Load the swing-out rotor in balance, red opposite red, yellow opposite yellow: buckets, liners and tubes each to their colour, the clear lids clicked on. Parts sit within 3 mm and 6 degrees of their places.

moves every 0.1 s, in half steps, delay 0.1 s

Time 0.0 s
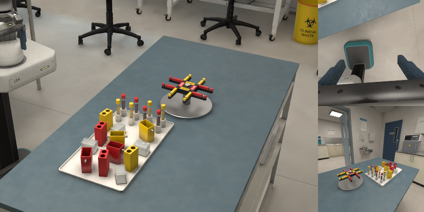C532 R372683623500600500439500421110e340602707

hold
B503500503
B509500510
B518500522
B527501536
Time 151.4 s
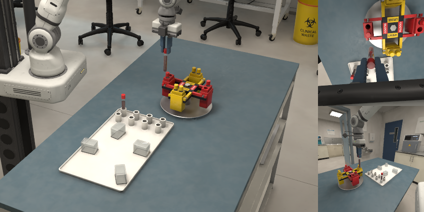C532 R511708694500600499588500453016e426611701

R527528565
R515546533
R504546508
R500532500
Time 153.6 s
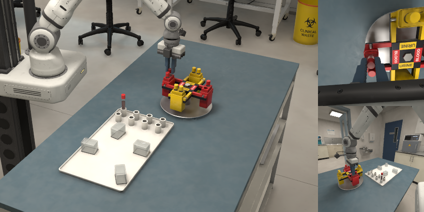C532 R516739705500600500588500453016e444622706

hold
hold
R500500500500500500511
hold
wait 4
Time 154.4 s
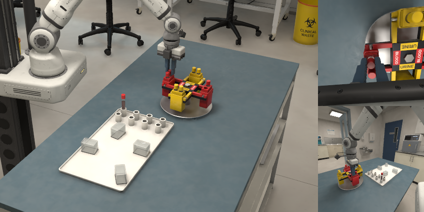C532 R516740705500600500588500453016e445622706

hold
hold
hold
hold
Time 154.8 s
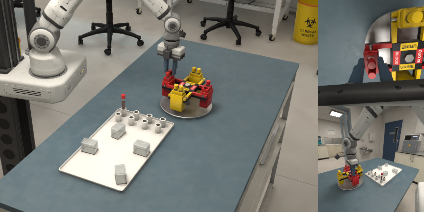C532 R516740705500600500588500453027e445622706

R500482500
R497462497
R484438487
R464428474500500500506
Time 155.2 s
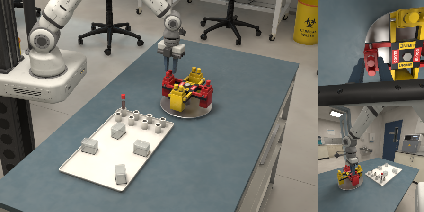C532 R516738705500600500588500453027e443620706

R439442454
R419470438
R411496429
R411508429
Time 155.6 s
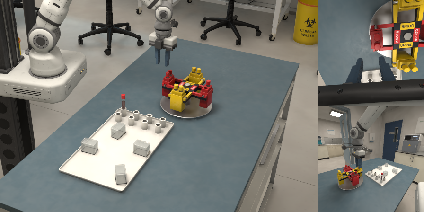C532 R504726697501600500588499453033e430612702

R410518430
R410526430
R411534431
R416538432
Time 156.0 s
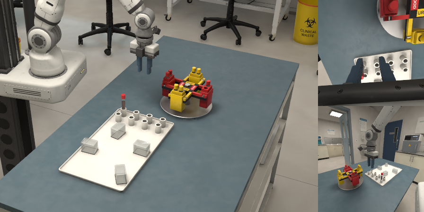C532 R486729682501600500588499453033e419608697

R425544440499498502500
R436546449
R457540468
R477528484
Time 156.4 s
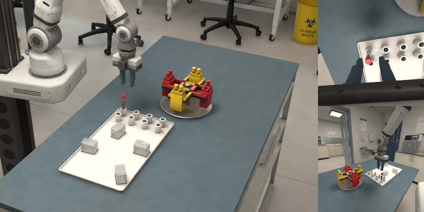C532 R470738669501600500588500453033e416607692

R494514495
R498508499
hold
hold
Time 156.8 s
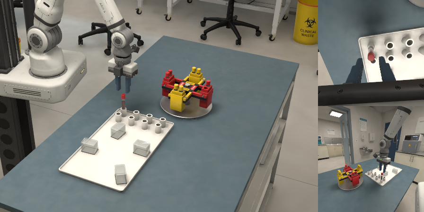C532 R467742667500600500588500453033e418608690

hold
R500506500
R500514500
R500528500
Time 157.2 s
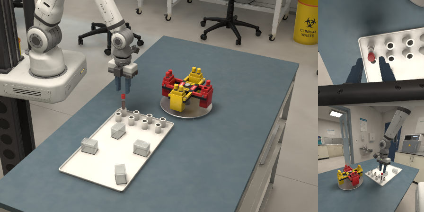C532 R467743667500600499588500453033e418608689

R500534500
R500530500
R500520500
R500510500
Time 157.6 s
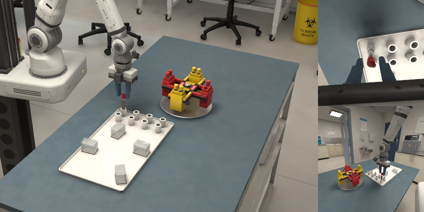C532 R467749667500600500588500453033e423611687

hold
hold
R500498500500500500480
hold
hold
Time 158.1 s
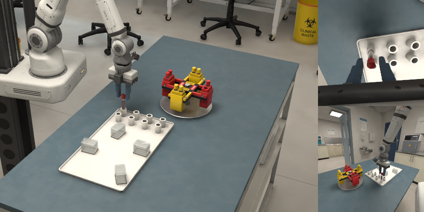C532 R467750667500600500588500453033e425612687

R500500500
hold
hold
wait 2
R500484500
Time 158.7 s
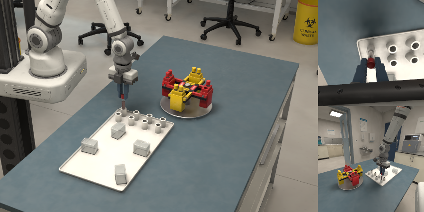C532 R467750667500600500588500453016e425612687

R500462500
R500430500
R504406501
R527398504
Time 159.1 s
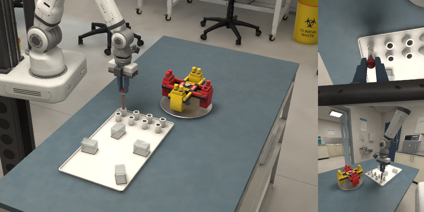C532 R467740667500600499588499453016e418608689

R553404507
R579422510
R592436513
R601450514
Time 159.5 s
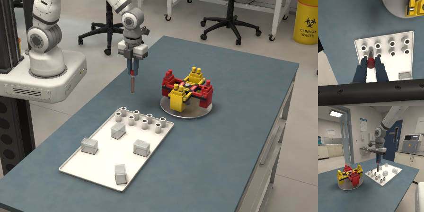C532 R479721669500600499588500453016e411605695

R607460514
R611470515
R613474516
R613480516
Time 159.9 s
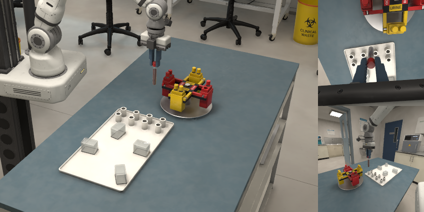C532 R502713672500600500588500453016e422609694

R614484515
R614492515
R614496515
R613504516
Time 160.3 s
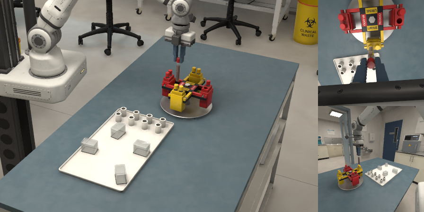C532 R525710675499600500588500453016e438618693

R611510515
R601522514
R585530512
R553530507
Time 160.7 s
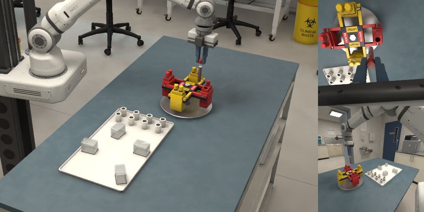C532 R547713678499600500588500453016e456633693

R526522503
R507512501
R500506500
R500504500
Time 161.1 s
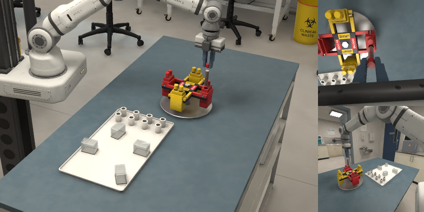C532 R553717679500600500588500453016e463641693

hold
hold
hold
R500504500
R500512500
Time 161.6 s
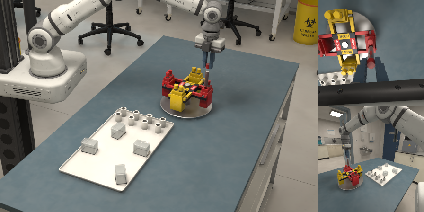C532 R553718679500600500588500453016e463641693

R500518500
R497522500
R497538500
R500556500
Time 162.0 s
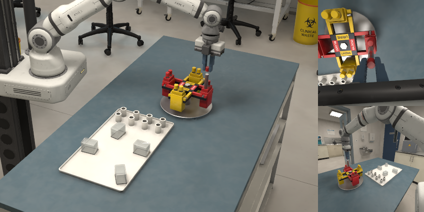C532 R552722679500600500588500453016e463642693

R500570500
R500572500
R500556500
R500538500
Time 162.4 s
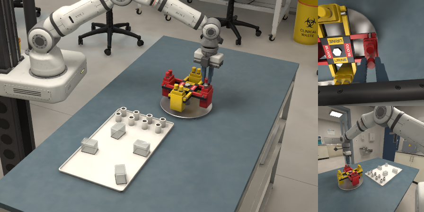C532 R553736679500600500588500453016e466646693

R500518500
R497508500
hold
hold
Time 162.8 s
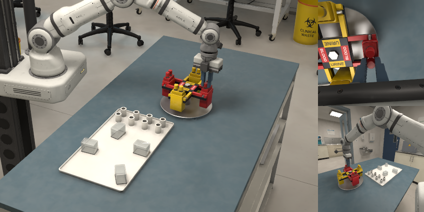C532 R553740679500600500588500453016e467648693

hold
hold
R500500500500500500511
hold
hold
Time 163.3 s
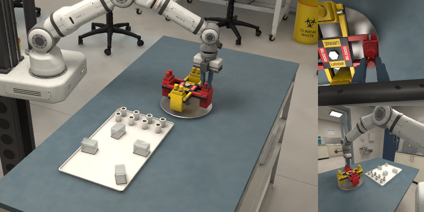C532 R553740679500600500588500453019e467648693

hold
hold
hold
hold
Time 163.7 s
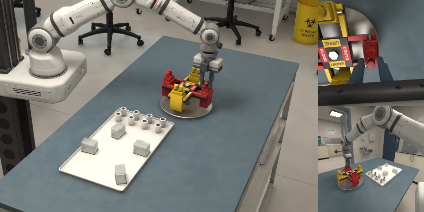C532 R553740679500600500588500453027e467648693

R500480500
R496462499
R478444490500502500500
R455440477500502500525
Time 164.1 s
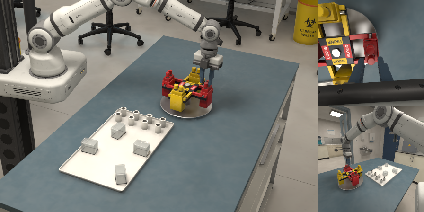C532 R552735679500600500588500453027e466646693

R427456460
R405482449
R396504445500502500500
R396512445
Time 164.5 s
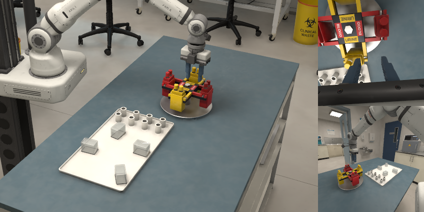C532 R536728670501600500588499452047e455633690

R397520446
R397524446500502503500
R397526446
R399528444500502500500
